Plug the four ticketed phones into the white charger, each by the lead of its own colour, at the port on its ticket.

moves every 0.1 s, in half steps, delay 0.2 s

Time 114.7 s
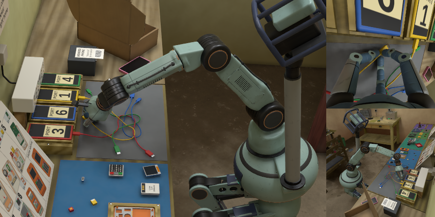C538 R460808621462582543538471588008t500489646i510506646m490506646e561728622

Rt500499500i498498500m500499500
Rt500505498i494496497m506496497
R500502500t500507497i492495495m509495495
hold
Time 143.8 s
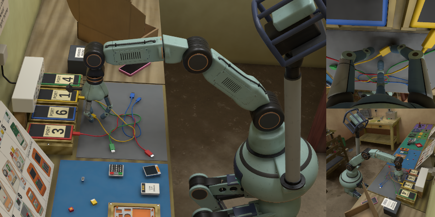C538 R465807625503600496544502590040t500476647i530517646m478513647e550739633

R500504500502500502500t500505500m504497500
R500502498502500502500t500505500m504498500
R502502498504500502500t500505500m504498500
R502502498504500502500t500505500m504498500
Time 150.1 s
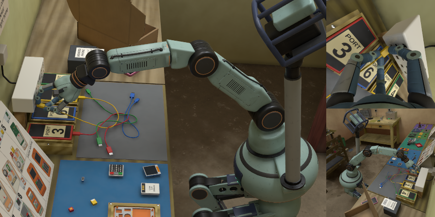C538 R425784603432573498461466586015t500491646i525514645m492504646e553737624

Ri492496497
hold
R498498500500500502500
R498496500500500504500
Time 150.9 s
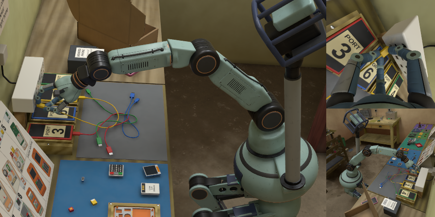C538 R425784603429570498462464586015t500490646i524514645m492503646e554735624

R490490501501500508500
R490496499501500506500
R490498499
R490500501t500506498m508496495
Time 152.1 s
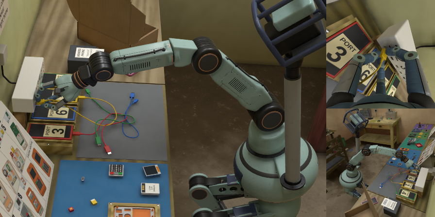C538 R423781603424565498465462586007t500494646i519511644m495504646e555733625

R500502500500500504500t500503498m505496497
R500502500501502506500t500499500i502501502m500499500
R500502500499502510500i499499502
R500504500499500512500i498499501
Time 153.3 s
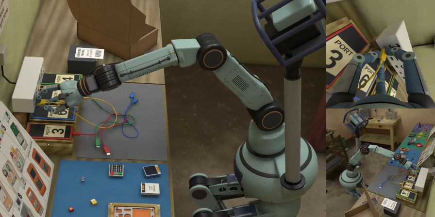C538 R423783603413550498473456586007t500493646i517510646m495504647e559730625

Rm511493493
R496500500500500502500
hold
R498502500
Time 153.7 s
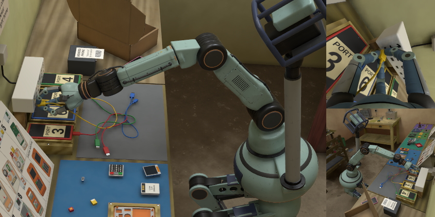C538 R423783603411546498475455586005t500493646i516509645m495503647e559730625

hold
hold
R500502500
R504502502
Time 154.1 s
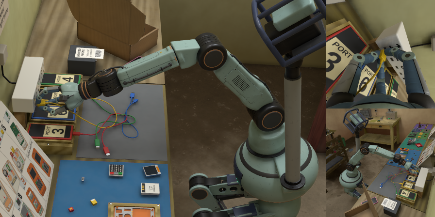C538 R422783603411545498475455586005t500493646i516509645m495503646e559730625

R508504501500500498500
R514504501500500496500
R520504502
R527506506500502496500
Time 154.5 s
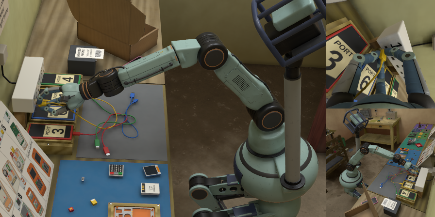C538 R424784603411546498475456586005t500493646i516509645m495503646e559729625

R531506507
R535508509500502496500
R537508509502502496500
R537510509502502496500
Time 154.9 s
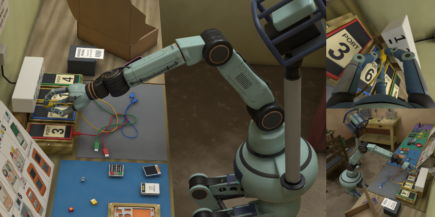C538 R430785604412548499475456586005t500493646i516509645m495503646e563726626

R535508509500504496500
R535508509500504496500
R535510509499502494500
R531510509500504496500
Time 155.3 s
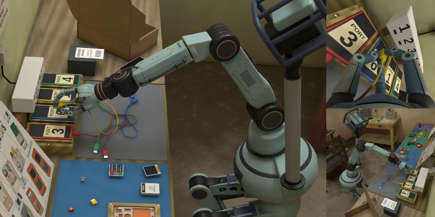C538 R438787607414550501475457587005t500493646i516509645m495503646e568721628

R519514514500506496500
R507516515499506494500
R495518516499508494500
R487516517500510496500
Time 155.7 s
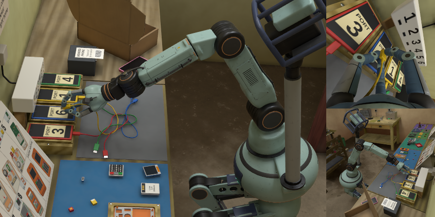C538 R443789609415553503477458588005t500493646i516509645m495503646e572719629

R483514513500508496500
R483510509502506496500
R481504508500504498500
R482504505500504498500
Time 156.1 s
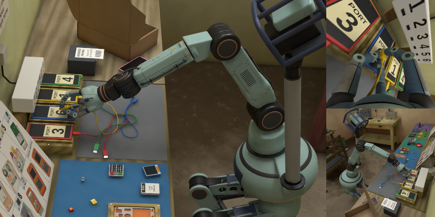C538 R441793613418556508481459589005t500493646i516509645m495503646e569721628

R486504503
R492500501
R496500502
hold
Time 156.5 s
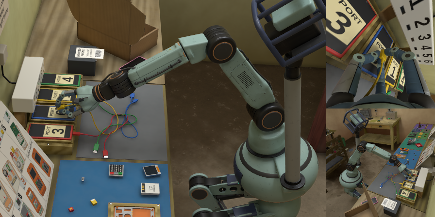C538 R437794614419557510482459589005t500493646i516509645m495503646e566723627

hold
hold
R500500498500502500500
R500500496500510496500
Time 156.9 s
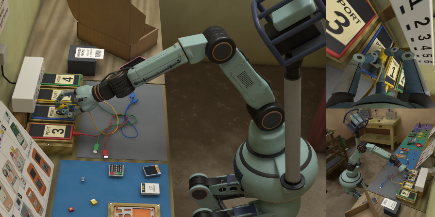C538 R437794614419557510482459589005t500493646i516509645m495503646e565724627

R499500492497518490500
R499502490497522488500t500502498i494497498m505497496
R499502490497522488500t500491500i500501500m493503499
R499502494497514492500t500484501i503502501m486508500
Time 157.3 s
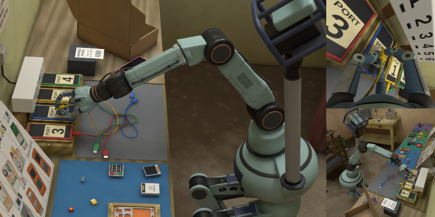C538 R437794613423561517489461591005t500493646i516509646m495503646e564725626

Ri504503501m486508501
Rt500491501
Rt500497500
Rt500498500
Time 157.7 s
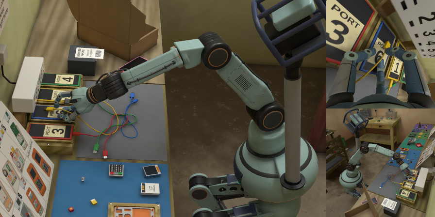C538 R437794612427565522495462592026t500479647i519511646m483510646e562727624

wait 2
R496496500t500498501
R492490503
R483488507500500498500t500499500
R477490510498498494500
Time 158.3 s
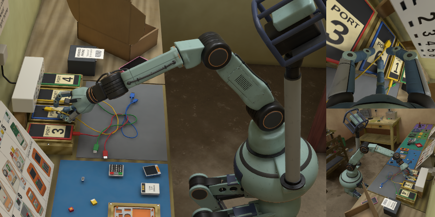C538 R437794612427564522495462592031t500476647i520512647m480511647e561728624

R471494512497496490500t500501500
R469496515497498490500
R469496515497498490500
R471498512497496490500
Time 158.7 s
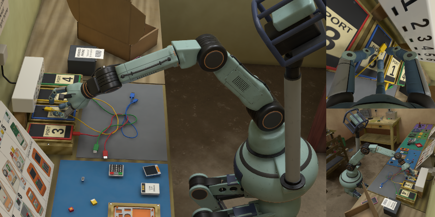C538 R432792614430568521492463593031t500476647i520512647m480511647e558731624

R475498512497498492500
R483498507499498494500
hold
R498500502
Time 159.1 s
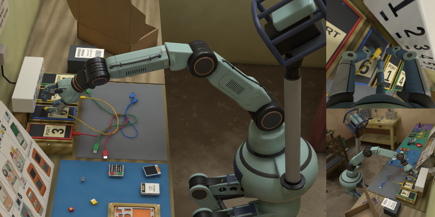C538 R426791617434573518488466593031t500476647i520512647m480511647e551738624

hold
hold
R500506500498494498500
R502512500498490496500
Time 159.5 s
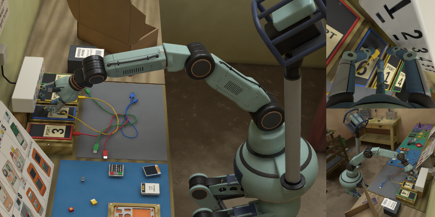C538 R425791618435574518487466593031t500476647i520512647m480511647e550739625

R500512500
R500510500t500506500i496497500m505498500
R500508500
R500506500t500506500i495497500m505497500
